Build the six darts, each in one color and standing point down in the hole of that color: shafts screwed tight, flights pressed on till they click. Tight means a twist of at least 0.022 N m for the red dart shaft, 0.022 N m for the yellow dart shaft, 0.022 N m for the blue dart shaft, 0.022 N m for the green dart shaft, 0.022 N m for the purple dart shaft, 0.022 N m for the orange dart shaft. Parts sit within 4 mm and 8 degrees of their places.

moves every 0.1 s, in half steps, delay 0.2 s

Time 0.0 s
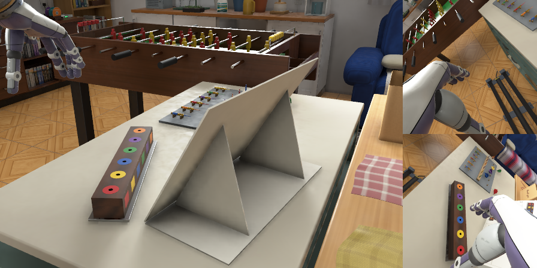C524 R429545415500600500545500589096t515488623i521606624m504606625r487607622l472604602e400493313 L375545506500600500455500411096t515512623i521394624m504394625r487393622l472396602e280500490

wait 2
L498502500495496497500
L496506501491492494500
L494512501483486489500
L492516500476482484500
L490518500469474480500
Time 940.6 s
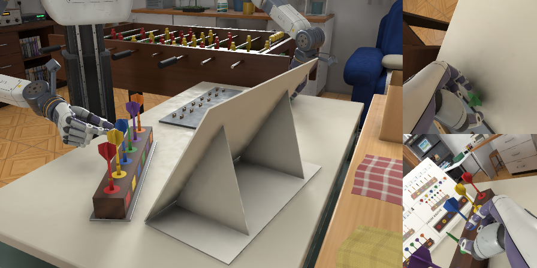C524 R444586456596528497497500400007t515531624i515563626m507543574r490540566l478539559e326566518 L576606574446583485453455424028t515483624i515425625m506456574r490459566l478461559e541513616

Lt500496500i500506500
Lt500496500i500506500
Lt500496500i500506500
Lt500496500i500507500
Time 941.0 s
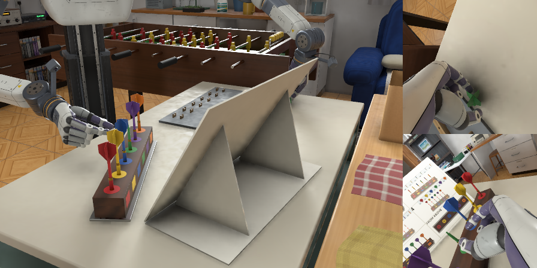C524 R444586455596528497497500400007t515531624i515563626m507543574r490540566l478539559e326566518 L576606574446583485453455424019t515477624i515432626m506456574r490459566l478461559e541513616

Lt500496500i501507500
Lt500496500i501507500
Lt500495500i501507500
Lt499495500i500506500
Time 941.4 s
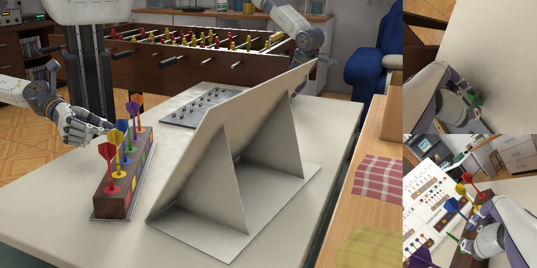C524 R444586455596528497497500400007t515531624i515563626m507543574r490540566l478539559e326566518 L576606574446582485454455424010t515473624i516439626m506456574r490459566l478461559e541514616

Lt500495500i501507500
Lt500495500
Lt500495500
Lt500496499i500505499
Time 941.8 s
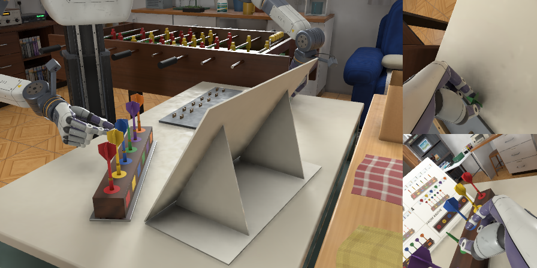C524 R444586455596528497497500400007t515531624i515563626m507543574r490540566l478539559e326566518 L576606574446582485454455424002t515468625i516446626m506456574r490459566l478461559e541513616

Lt501490497i501508497m500500498r500500498l501500499
Lt502486495i502513495m500500497r500500497l501500497
Li503514495
Lt501492497i501510496m500500497r500500497
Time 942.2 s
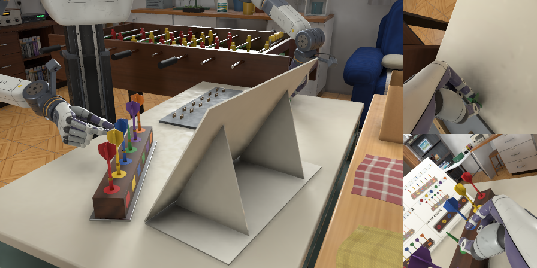C524 R444586455596528497497500400007t515531624i515563626m507543574r490540566l478539559e326566518 L576606574446582485454455424000t515466625i517448626m506456573r490459565l479461559e541513616

L500496500t500495499i500506498m500500497r500500497l500500498
L500490500t501494498m500500497l500500498
L500480500t502491498i501502499m500500497r500500497l500500498
L500470500m500500497r500499498l500499498
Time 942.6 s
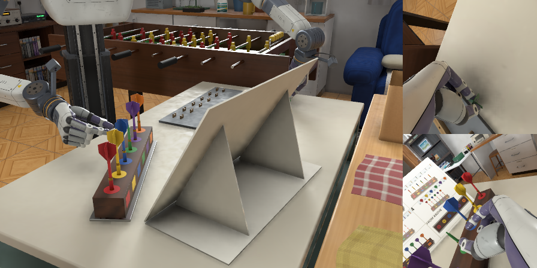C524 R444586455596528497497500400007t515531624i515563626m507543574r490540566l478539559e326566518 L576606574446582485454455424000t514469625i517451625m506456569r490459561l479460556e541513616

L500468500
L500472502t501490498i500503499r499499499
L500484500t502490497m500500499r499499499l500499499
Li500504499
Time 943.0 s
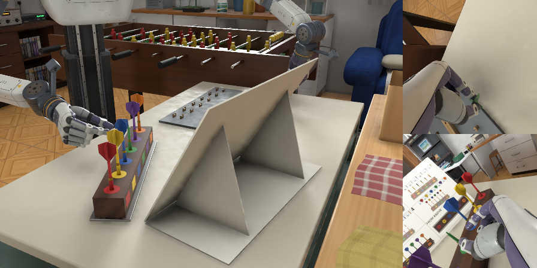C524 R444586455596528497497500400007t515531624i515563626m507543574r490540566l478539559e326566518 L576600574446583484454455424000t515468625i518450625m506456566r490459559l479460553e541511618

Lt502490497m500499499r500499499
Li501505498m500499499r500499499
L498500498t501490497i501508497l500500499
L492494491500504498500t502488497i502511496m500500499r500499498
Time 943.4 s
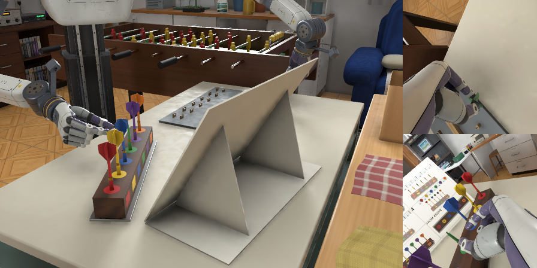C524 R444586455596528497497500400007t515531624i515563626m507543574r490540566l478539559e326566518 L576599574446582485454455424000t515466624i517449626m506456565r490458558l478459553e541510619

L484486483499506496500i502512496m500500498
L469472468497512495500t502488496l500500499
L454460454496516493500
L441448441496520489500
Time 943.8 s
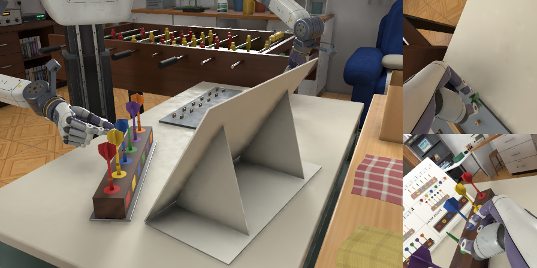C524 R444586455596528497497500400007t515531624i515563626m507543574r490540566l478539559e326566518 L573597572447583486451456425000t515466624i517449626m506455563r490457556l478459552e541509620

L436444436495524487500
L433442432495526487500t503485495i502511495
L430440431496524489500t502487496i501510496
L430444429496524489500t502484495i502513495e506490470
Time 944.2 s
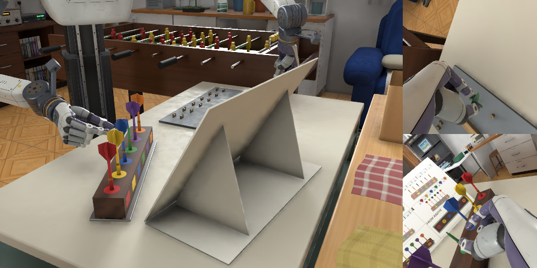C524 R444586455596528497497500400007t515531624i515563626m507543574r490540566l478539559e326566518 L562586560452587491436458436000t515466624i517450625m506455563r490457556l478459551e541506622

L428450429494526489500t502486496i502512496
L428462427493528487500t502488497i502511496
L423474424491528488500t502488496
L423486422490528490500t502486495
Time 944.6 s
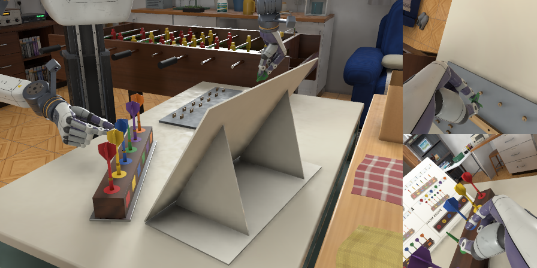C524 R444586455596528497497500400007t515531624i515563626m507543574r490540566l478539559e326566518 L547575545459591496422463450000t515466624i518450625m506455563r490457556l478459551e542504617

L420494421490528490500
L420500421488528490500
L420500421487528488500
L421500422487530488500
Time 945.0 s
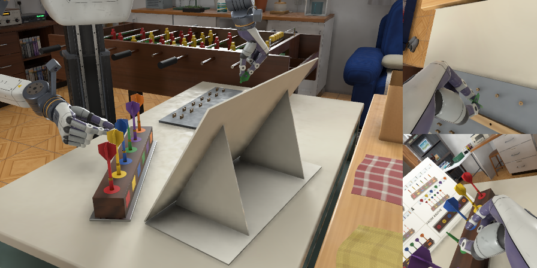C524 R444586456596528497497500400007t515531624i515563626m507543574r490540566l478539559e326566518 L532573529467594497410467470000t515467624i517451625m506455563r490457556l478459551e542507605

L418500421486530491500
L418500421486528493500e482510422
L418500421484528493500e478506421
L423500422484528493500
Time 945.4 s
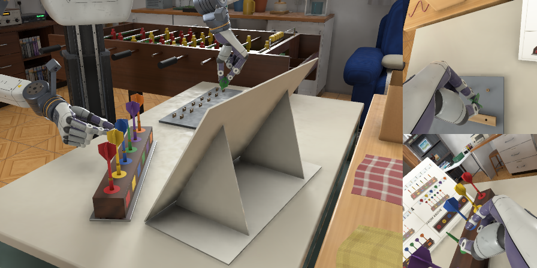C524 R444586455596528497497500400007t515531624i515563626m507543574r490540566l478539559e326566518 L515573513473596494404472492000t515467624i517451625m506455563r490457556l478459551e540510590

L423500424485530495500i501508497
L421500422485530495500t503484495i501509496
L423500424483528495500t503482494i502511496
L421500422483528497500t503481493i502512495
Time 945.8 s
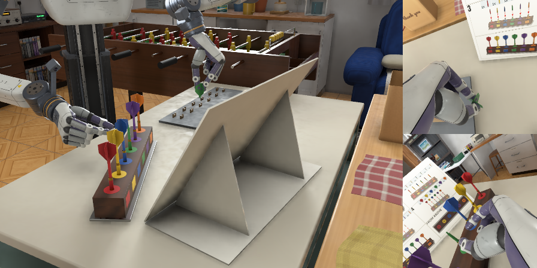C524 R444586455596528497497500400007t515531624i515563626m507543574r490540566l478539559e326566518 L499573496476596490404477515000t515467624i517451625m506455563r490457556l478459551e535512574

L423500424483528497500t504478492i503514494
L423500422484530499500t504477491i503517492
L423500424482530500500t504476491i505522490
L423500424482528502500t504474489i505524488
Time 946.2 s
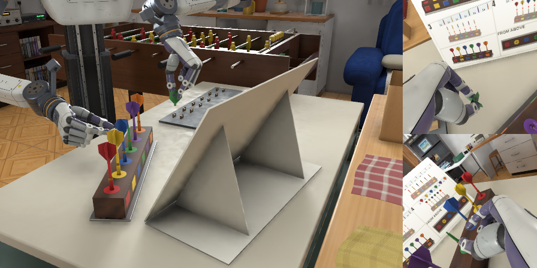C524 R444586455596528497497500400007t515531624i515563626m507543574r490540566l478539559e326566518 L483573480476596484408483536000t516465624i517449625m506455563r490457556l478459551e528514561

L425500424482528502500
L432500428484526501500
L441500441486522501500
L459500458490516502500
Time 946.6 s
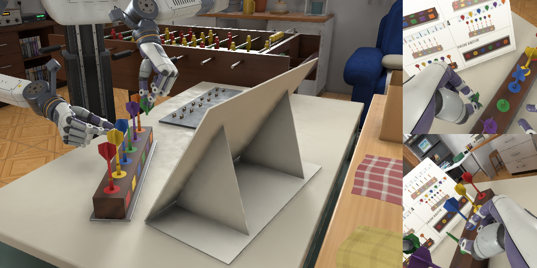C524 R444586455596528497497500400007t515531624i515563626m507543574r490540566l478539559e326566518 L467572464471593478418488556000t516465624i517450625m506455563r490457556l478459551e519516550

L474500473494510501500
L489500488496504501500
Lt503482493i503517493l501499500
Lt502489496i502509496r500500499
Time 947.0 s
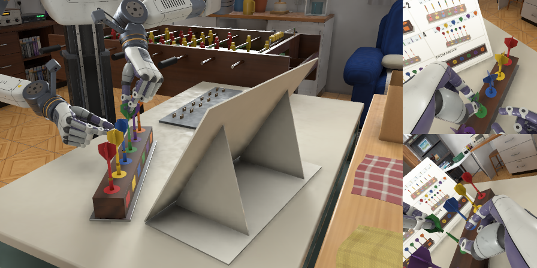C524 R444586455596528497497500400007t515531624i515563626m507543574r490540566l478539559e326566518 L459572455468592476425491565000t516464624i517450625m506455563r490457556l478459551e513517544

hold
L500500500
Lt501485495
L500500500500500498500
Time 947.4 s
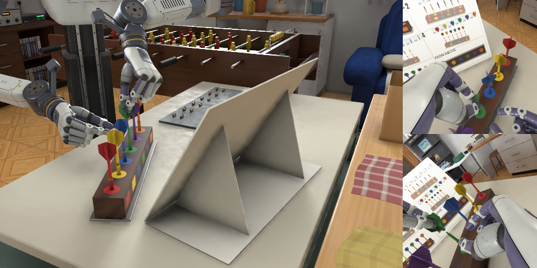C524 R444586456596528497497500400007t515531624i515563626m507543574r490540566l478539559e326566518 L459572455468591475425491565000t516467624i518451625m506455563r490457556l478458551e512517544

L500502498501500494500
L500502498500502492500
L500504498502502489500
L500504500502500491500t502485495i501507497
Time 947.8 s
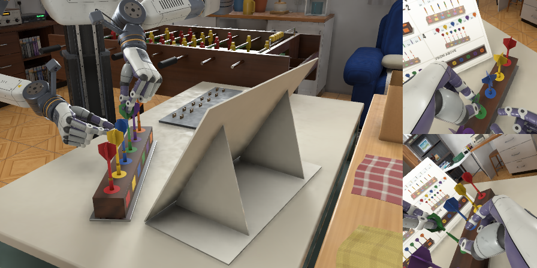C524 R444586456596528497497500400007t515531624i515563626m507543574r490540566l478539559e326566518 L459573455470592476425493565000t516467624i518451625m506455563r490457556l478458551e512517544

L500504500501500494500
hold
L500502500
hold
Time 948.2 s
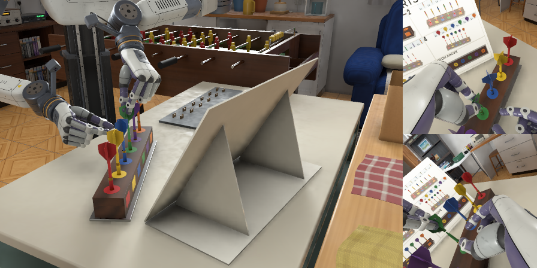C524 R444586455596528497497500400007t515531624i515563626m507543574r490540566l478539559e326566518 L459574455475594476425497566000t516467624i518451625m506455563r490457556l478458551e510517542

hold
L500500500502500502500
L500500500505498503500
L502498498507498503500
L502500498507500503500
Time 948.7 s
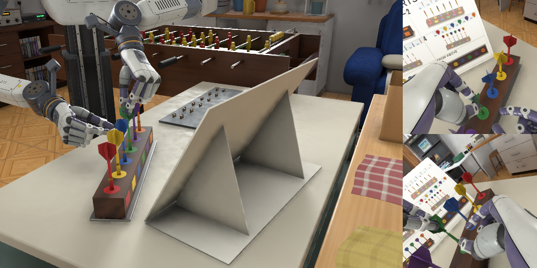C524 R444586455596528497497500400007t515531624i515563626m507543574r490540566l478539559e326566518 L459574455474594477425495566000t516467624i518451625m506455563r490457556l478458551e510517542

hold
hold
hold
hold
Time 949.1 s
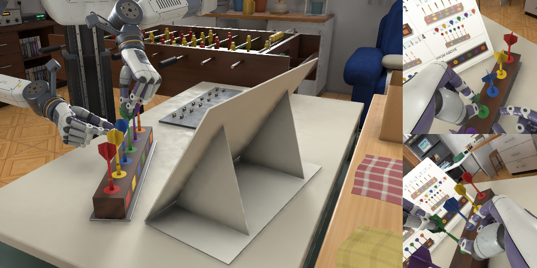C524 R444586455596528497497500400007t515531624i515563626m507543574r490540566l478539559e326566518 L459574455473594481425492565000t516467624i518451625m506455563r490457556l478458551e510516541

L500504502
L500506502
L500510500
L500510500
L500512500t502483494
L500516500t502480493i501510496
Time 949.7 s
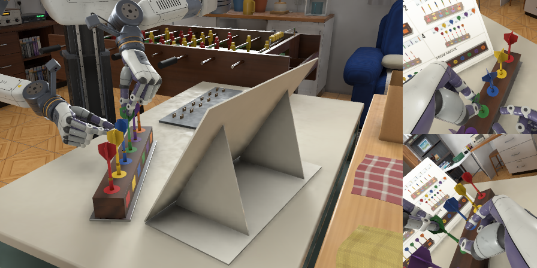C524 R444586456596528497497500400007t515531624i515563626m507543574r490540566l478539559e326566518 L459574455473594480425492565000t516467624i518451625m506455563r490457556l478458551e510517542

L500518500t502478492i501513495
L500520502t503475491i502515493
L500520502t503473489i503517492
L500516500t503472488i504521490
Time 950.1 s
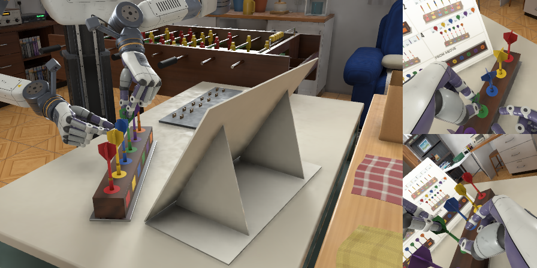C524 R444586456596528497497500400007t515531624i515563626m507543574r490540566l478539559e326566518 L459575455473594480425492565000t517467624i517452625m506455563r490457556l478458551e509517542

L500508500i505523489
L500502502t503475489
L500496502i505524488
L502494500
